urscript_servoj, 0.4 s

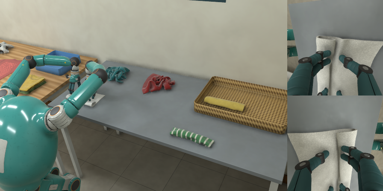R joints 137 46 -103 81 128 -84 -126, 512 -64 28, -29 2 -96, -96 0 29, 29, tips 0 -24 146, 12 23 147, -12 22 147. L joints 133 49 -98 81 -57 88 56, 516 79 28, -28 0 -96, 96 0 -28, 20, tips 0 18 145, 12 -18 146, -12 -19 146. Torso joints 331. Base. Camera -699 -1317 1153, 69 46 -56, 49 -86 -10
servoj([2.3868, 0.8107, -1.8041, 1.4098, 2.2354, -1.4643, -2.1906]) # right
rq_move(196) # right
set_thumb([0.000, -0.024, 0.146]) # right
set_index([0.012, 0.023, 0.147]) # right
set_middle([-0.012, 0.022, 0.147]) # right
servoj([2.3224, 0.8472, -1.7025, 1.4220, -0.9952, 1.5279, 0.9762]) # left
rq_move(215) # left
set_thumb([0.000, 0.018, 0.145]) # left
set_index([0.012, -0.018, 0.146]) # left
set_middle([-0.012, -0.019, 0.146]) # left
set_torso([0.331])
set_base([0.000, 0.000, 0.0000])

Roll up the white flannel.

servoj([2.4489, 0.9049, -1.8135, 1.6042, 2.1408, -1.3709, -2.0851]) # right
rq_move(179) # right
set_thumb([0.000, -0.028, 0.146]) # right
set_index([0.012, 0.026, 0.147]) # right
set_middle([-0.012, 0.027, 0.147]) # right
servoj([2.3720, 0.9340, -1.7098, 1.5941, -1.0774, 1.4462, 1.0658]) # left
rq_move(188) # left
set_thumb([0.000, 0.027, 0.146]) # left
set_index([0.012, -0.026, 0.147]) # left
set_middle([-0.012, -0.025, 0.147]) # left
set_base([0.000, 0.000, -0.0001])
